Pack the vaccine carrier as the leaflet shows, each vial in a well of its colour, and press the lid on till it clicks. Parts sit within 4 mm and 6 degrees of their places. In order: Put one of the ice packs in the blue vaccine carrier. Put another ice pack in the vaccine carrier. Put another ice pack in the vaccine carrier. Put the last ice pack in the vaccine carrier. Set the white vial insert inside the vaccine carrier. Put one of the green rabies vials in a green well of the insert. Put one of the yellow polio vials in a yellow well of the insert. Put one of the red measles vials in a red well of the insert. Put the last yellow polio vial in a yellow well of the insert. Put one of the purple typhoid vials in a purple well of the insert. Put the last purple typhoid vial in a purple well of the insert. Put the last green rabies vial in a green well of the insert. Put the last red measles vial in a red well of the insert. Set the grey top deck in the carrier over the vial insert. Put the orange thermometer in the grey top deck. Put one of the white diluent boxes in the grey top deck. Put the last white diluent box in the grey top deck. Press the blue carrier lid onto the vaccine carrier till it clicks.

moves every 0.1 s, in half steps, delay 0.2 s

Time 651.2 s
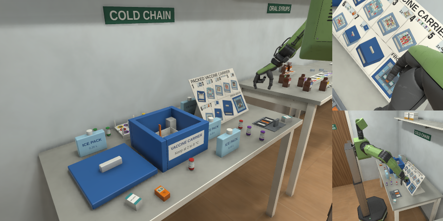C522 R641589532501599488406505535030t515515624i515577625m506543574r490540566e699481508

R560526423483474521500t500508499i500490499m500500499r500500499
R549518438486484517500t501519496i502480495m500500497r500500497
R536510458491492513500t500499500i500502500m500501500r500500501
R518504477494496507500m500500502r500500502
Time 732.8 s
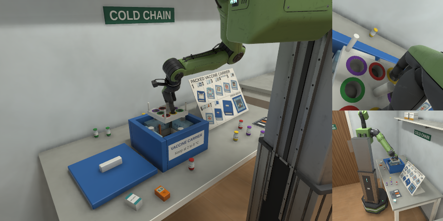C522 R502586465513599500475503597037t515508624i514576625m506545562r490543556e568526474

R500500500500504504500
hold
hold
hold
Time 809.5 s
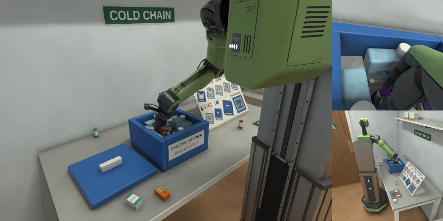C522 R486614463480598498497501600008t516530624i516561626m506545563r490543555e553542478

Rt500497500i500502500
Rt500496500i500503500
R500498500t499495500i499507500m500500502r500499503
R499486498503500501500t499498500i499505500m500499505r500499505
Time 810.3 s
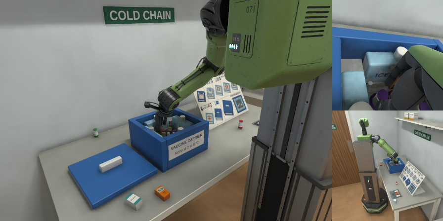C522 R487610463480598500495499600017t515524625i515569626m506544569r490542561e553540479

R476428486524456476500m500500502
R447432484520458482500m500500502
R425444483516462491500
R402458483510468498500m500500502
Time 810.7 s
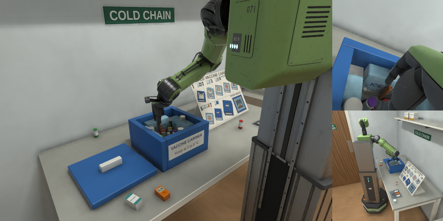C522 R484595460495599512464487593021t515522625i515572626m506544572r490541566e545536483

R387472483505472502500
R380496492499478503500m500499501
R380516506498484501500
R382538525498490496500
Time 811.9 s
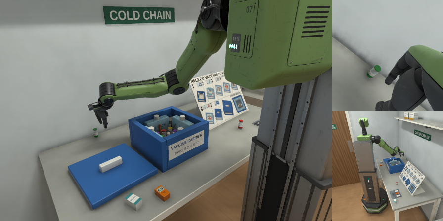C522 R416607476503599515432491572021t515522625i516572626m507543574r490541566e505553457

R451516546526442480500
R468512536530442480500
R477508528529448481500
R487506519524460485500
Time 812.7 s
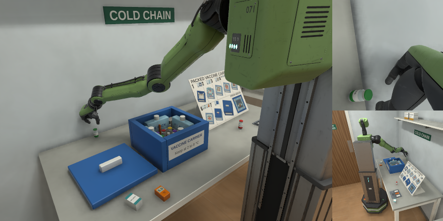C522 R402611490507588547402498518021t515522625i515572626m507543574r490541566e491547450

hold
R502514495499500498500
R501530493497498497500
R499540498496498500500
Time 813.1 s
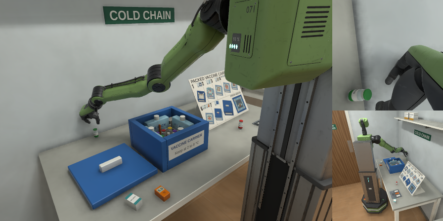C522 R402612490507588547402498517021t515522625i515572626m507543574r490541566e491547450

R498538505496498502500t500505500i500494500
R500532504496498502500i500493500
R501524502498498501500t500505500i500493500
R500512500t500505500i500493500
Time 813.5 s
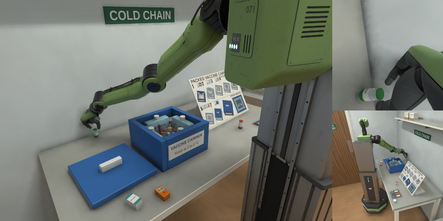C522 R402620490506589545401499516015t515525625i516567626m507543574r490541566e486545446

Rt500505500i500493500
R500498500501500502500t500505500i501492500
Rt500503499i501495498
Rt500507498i501491497m500500498r500500499
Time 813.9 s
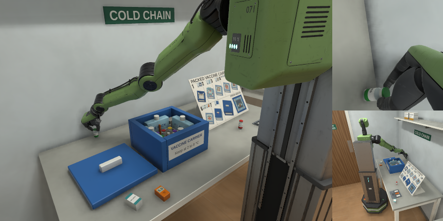C522 R402622490505589545401499515008t515529625i515562627m507543574r490541566e485545445

R500500500500500500500t501512496i502488495m500500497r500500497
Rt501513496m500500497
Rt501514496i502487496m500500497r500500497
Rm500500497r500500497
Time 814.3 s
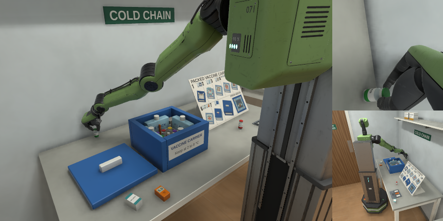C522 R402622490505589545401498515007t515529624i516560626m507544571r490541563e485545445

R500490500t501513497m500500497e499490498
R500476500m500500497r500500497e499476498
R500460500e503464501
R502448499m500500497r500501497e510464507
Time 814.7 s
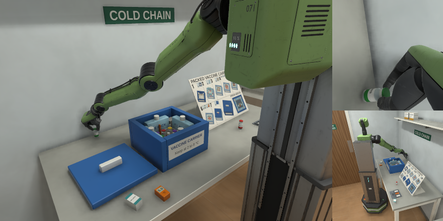C522 R402620490505589545401498515007t515529625i516560626m507544568r490541560e485543445

R502442499e513462509
R502446499m500500497r500501498e506458504
R500450500e503454501
R500454500e499454498
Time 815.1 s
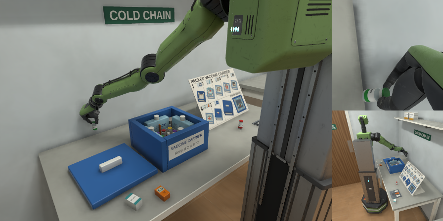C522 R402609490505589545401498515007t515529625i516560626m507544565r490542557e487534446

R500456500t502513497m500501499r500501499e497454499
R502462499e491450495
R502476499e488458492
Re491480495
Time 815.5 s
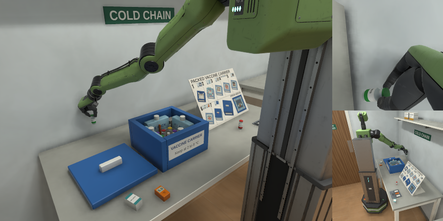C522 R402600490505589545401498515008t515529625i516560626m507545563r490543556e486524446

hold
hold
hold
hold
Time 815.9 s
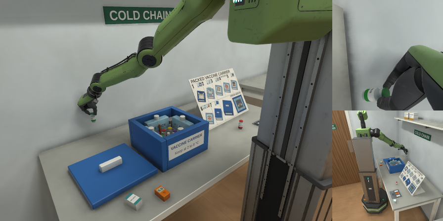C522 R402599490505589545401498515008t515529625i516560626m507545563r490543555e485521445

R506496499500504500500
R515492500499508498500
R534486498499512498500
R550480495499518498500
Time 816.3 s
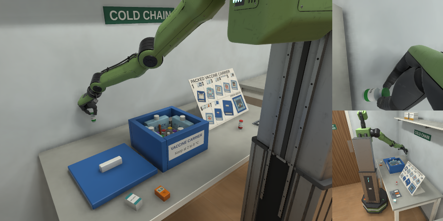C522 R403598490507590544402499517008t515529625i516560626m507545563r490543555e488523447

R567474488499522498500
R577466481500526500500
R588464471500528500500
R603460465500534500500
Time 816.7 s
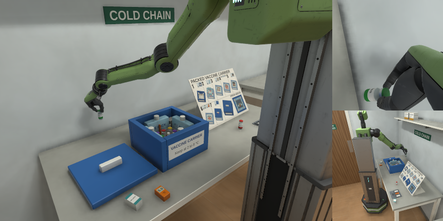C522 R414594488513590543404500530008t515529625i516560626m507545563r490543555e499528454

R615458459500538500500
R623458456503538501500
R626462452503534501500
R627470452502532499500
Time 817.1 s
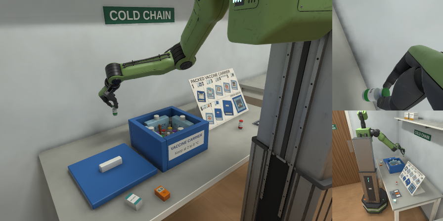C522 R440584480523590538416498554008t515529625i516560626m507545563r490543555e520527467

R629482455502530499500
R631498461499530498500
R634510466498532496500
R635522472497538497500
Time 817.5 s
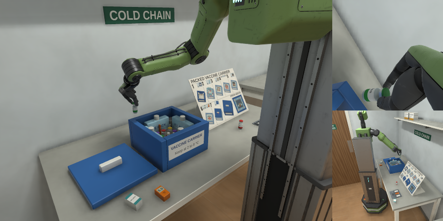C522 R464580472529589534428497569008t515529625i516560626m507545563r490543555e531525473

R633532473497540497500
R629540470494540496500
R617550467492540493500
R592566472493540490500
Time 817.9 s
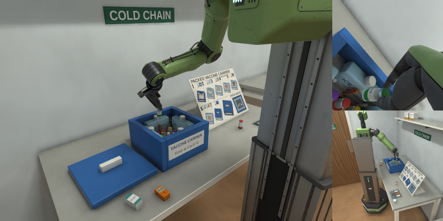C522 R495585465538590522451500587008t515529625i516560626m507545563r490543555e549525473

R563576478496542491500
R535580486503548497500
R517574494508548503500
R508556499509540505500
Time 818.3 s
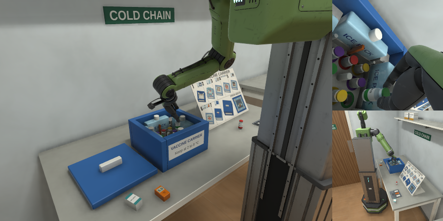C522 R511600460547588506481503598008t515529625i516560626m507545563r490543555e556533463

R505538498507528506500
R504518498
hold
R500500500500500500500
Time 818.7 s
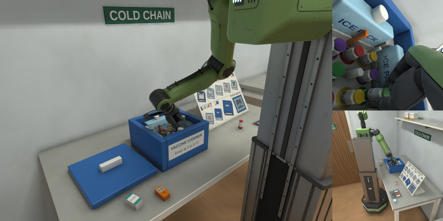C522 R512609459545589501502498600008t515529625i516560626m507545563r490543555e554538457

hold
R498500501
R499502503
R499506503499498498500
R501512502499500498500
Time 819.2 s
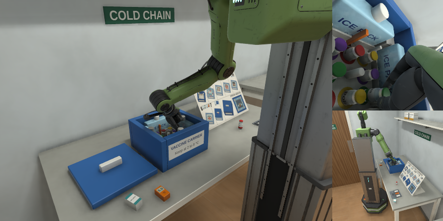C522 R512609459545589501502498600008t515529625i516560626m507545563r490543555e554538457

R500518500500504500500
R500522500500506500500
R499520498500506500500
R500512500
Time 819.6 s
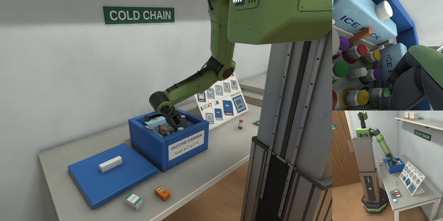C522 R512612460546589500503499600008t515529625i516560626m507545563r490543555e553539455

R500504500
hold
hold
Rt502509498i501492498
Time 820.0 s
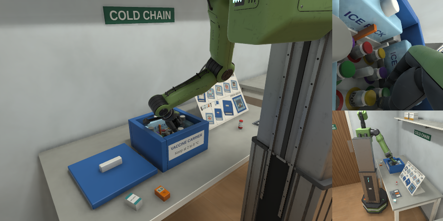C522 R512614460546589499505499600008t515529625i516560626m507545563r490543555e553540454

R500502500t500502500i500498500
Rt500499500i500501500
Rt500498500i500502500
Rt500497499i500503499
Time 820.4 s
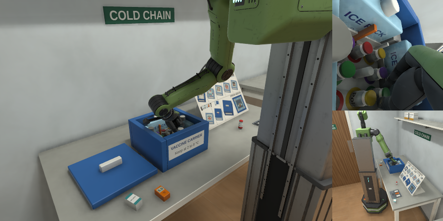C522 R512615460546589499505499600010t515528625i516561627m507545563r490543555e553540454

R500498500t500495499i499506499m500500501r500500501
R499484498i499507500m500499505r500499505
R497470499503498503500t500499500i500504500m500499504r500499506
R487458501506498517500t500498500i500504500m499499507r500499505
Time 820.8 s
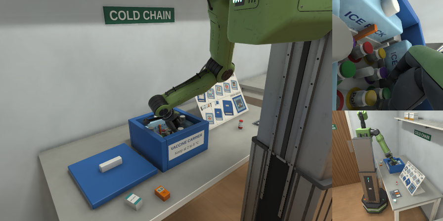C522 R512614460546589499505499600016t515524624i515566626m507545563r490543556e553540454

R477454508505498531500m499500504r500499505
R477456517507500541500m500501504r500499504
R485462526507502545500m500500502r500499503
R494462536506500543500m500500502
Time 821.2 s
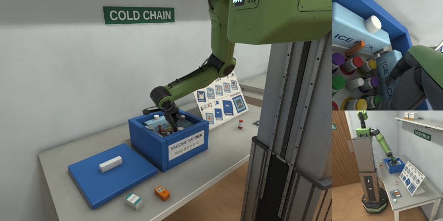C522 R507605461528596504505495600020t515522624i515572626m506544571r490541564e556534462

R503458545505494540500m500500502
R516456554506492532500m500500502
R526458563508496527500
R533464569506506528500
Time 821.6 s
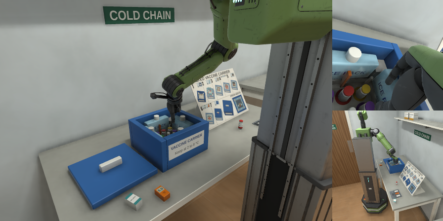C522 R507596471500600508504492600021t515522624i515572626m506543573r490540566e561517477

R533472569503516531500
R528484553502520528500
R520494535498520521500
R511500515499512512500
